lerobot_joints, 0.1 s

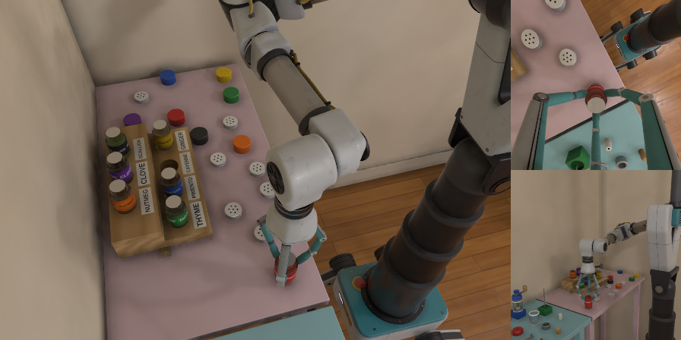R joints 75 20 -100 121 70 -85 -19, 394 60 67, 0 0 -100, -53 85 0, 37, tips 0 -24 198, 22 13 199, -22 13 199. Torso joints 465. Base. Camera 528 386 796, -14 -60 -79, -98 22 0
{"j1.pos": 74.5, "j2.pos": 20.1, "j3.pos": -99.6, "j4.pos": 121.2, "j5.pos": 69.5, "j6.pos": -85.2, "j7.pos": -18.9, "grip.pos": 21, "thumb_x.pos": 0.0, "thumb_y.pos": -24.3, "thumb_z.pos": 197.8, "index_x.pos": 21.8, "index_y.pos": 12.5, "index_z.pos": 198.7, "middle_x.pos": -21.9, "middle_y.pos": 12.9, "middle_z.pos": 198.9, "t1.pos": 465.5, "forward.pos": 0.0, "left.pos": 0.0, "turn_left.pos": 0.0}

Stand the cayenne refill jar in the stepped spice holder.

{"j1.pos": 77.5, "j2.pos": 23.5, "j3.pos": -98.3, "j4.pos": 122.9, "j5.pos": 72.8, "j6.pos": -85.3, "j7.pos": -21.3, "grip.pos": 13, "thumb_x.pos": 0.0, "thumb_y.pos": 2.0, "thumb_z.pos": 188.9, "index_x.pos": -13.5, "index_y.pos": -7.3, "index_z.pos": 183.2, "middle_x.pos": 14.6, "middle_y.pos": -8.2, "middle_z.pos": 183.2, "t1.pos": 464.8, "forward.pos": 0.0, "left.pos": 0.0, "turn_left.pos": 0.0}
